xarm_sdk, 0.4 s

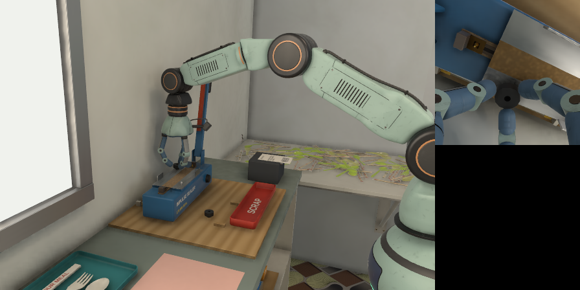R 632 -108 108, 1 -1 -100, 4 100 -1, 26, tips 0 -21 146, 18 11 147, -19 10 146. Base. Camera 171 836 456, 32 -91 -27, -94 -34 3
arm.set_servo_cartesian([632.2, -107.7, 108.0, -179.5, 0.8, 177.7])
arm.set_gripper_position(158)
arm.move_thumb(0.0, -21.4, 146.4)
arm.move_index(18.1, 10.6, 146.8)
arm.move_middle(-18.7, 10.1, 146.1)
base.move(0.0, 0.0, 0.0)

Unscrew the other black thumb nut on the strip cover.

arm.set_servo_cartesian([632.0, -107.7, 108.4, -180.2, 0.5, 122.4])
arm.set_gripper_position(174)
arm.move_thumb(0.0, -21.6, 146.4)
arm.move_index(19.8, 11.5, 146.8)
arm.move_middle(-19.9, 11.1, 146.1)
base.move(0.0, 0.2, 0.0)
